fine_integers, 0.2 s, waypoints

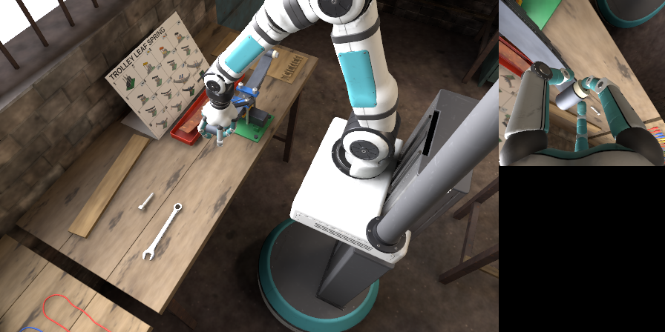R 490 11 1042, 9 0 -100, 13 99 1, 58, tips 0 -33 145, 12 -4 148, 23 31 147, -23 31 147, -89 -29 145. Base. Camera 94 580 1923, 24 -47 -85, -89 -45 0
49013,1141,104240,1968,30490,20,5769,0,-3338,14501,1208,-376,14824,2261,3150,14683,-2252,3108,14658,-8872,-2893,14510,0,0,0

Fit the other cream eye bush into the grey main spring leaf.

49220,1142,104264,1869,30440,42,5802,0,-3362,14509,1008,-276,14724,2213,3090,14669,-2254,3073,14608,-8945,-2890,14489,99,24,0
